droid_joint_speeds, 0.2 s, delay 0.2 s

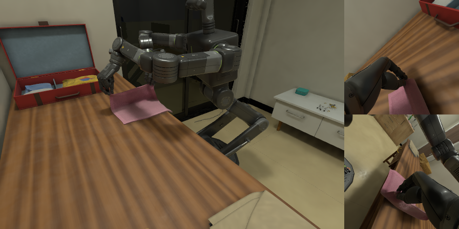R joints 103 44 -89 127 97 -46 -25, 375 -8 100, 22 16 -96, -22 97 11, 0, tips 14 38 126, 22 53 126, 4 51 128, -12 47 121, -27 49 109. L joints 101 15 -84 84 54 -98 83, 606 51 102, -6 5 -100, -94 -34 4, 0, tips 11 -37 126, 24 -48 125, 7 -54 127, -10 -43 56, -22 -42 51. Torso joints 173. Base. Camera 576 960 471, -27 -82 -51, -95 31 0

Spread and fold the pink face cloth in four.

[0.36, -0.65, -0.15, -0.16, -0.19, -0.23, 0.58, 1.00, 0.000, 0.000, 0.000, 0.000, 0.000, 0.000, 0.000, 0.000, 0.000, 0.000, 0.000, 0.000, 0.000, 0.000, 0.000, -0.09, 0.55, 0.13, 0.46, 0.05, 0.29, 0.08, 1.00, 0.000, 0.000, 0.000, 0.000, 0.000, 0.000, 0.000, 0.000, 0.000, 0.000, 0.000, 0.000, 0.000, 0.000, 0.000, -0.004, 0.000, 0.000, 0.00]
